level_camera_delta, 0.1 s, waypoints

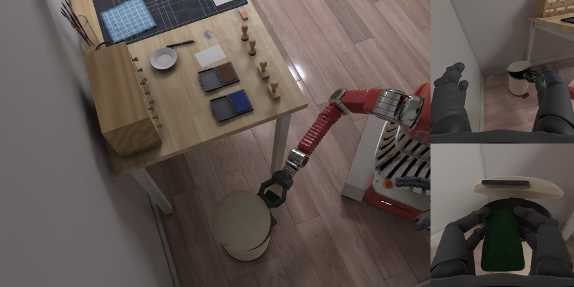R 81 1550 458, -62 12 -78, -78 0 62, 40, tips 18 -28 147, 18 28 147, -18 27 146, -18 -27 146. L 490 1148 320, -95 28 -17, -14 13 98, 126, tips 18 74 147, 18 -74 147, -18 -74 147, -18 74 147. Camera 1945, -8 90 43, 100 9 0

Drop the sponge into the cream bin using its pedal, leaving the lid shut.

R444484459511500491499t500500500i500500500m500492498r500508498 L500500500499501500500i500500500m500500500
